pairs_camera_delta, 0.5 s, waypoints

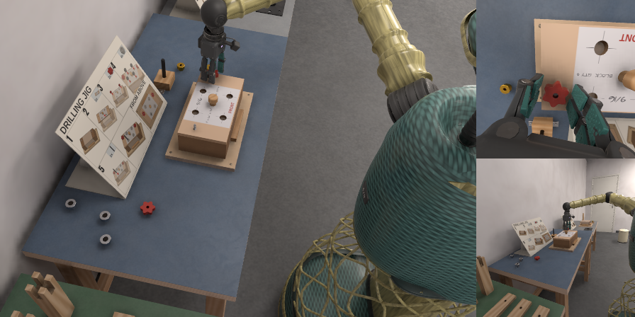R -88 -298 1461, -7 61 79, -43 70 -58, 54. Base. Camera 1115, 7 -61 -79

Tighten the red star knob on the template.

position x=+0 y=+0 z=+0 rotation rx=+0.3 ry=-2.4 rz=-3.3 grip=-40 | base forward=+0 left=+0 turn_left=+0.0
